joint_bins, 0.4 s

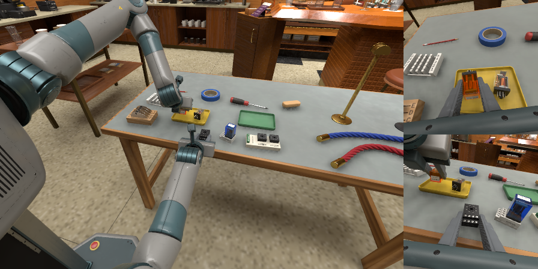R joints 51 -16 -81 73 -133 31 1, 478 478 20, 11 90 -42, 99 -12 0, 39. L joints -40 112 -3 131 -135 88 153, 364 655 53, 4 74 -67, 100 -7 -2, 35. Torso joints 657. Camera 526 -152 563, -7 77 -64, 100 8 -1

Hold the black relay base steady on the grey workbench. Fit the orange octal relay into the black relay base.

128 128 128 128 128 128 128 0 160 144 118 123 171 94 58 0 128
